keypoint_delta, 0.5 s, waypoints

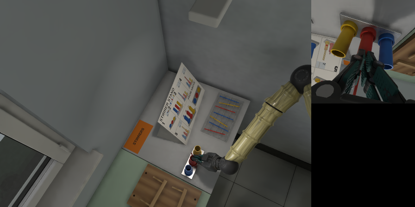R 49 1338 332, -57 75 32, -48 1 -88, 5. Base. Camera 1467, -12 88 45, 99 13 0

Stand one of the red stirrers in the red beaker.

R499500500508499513493500486 B500500500
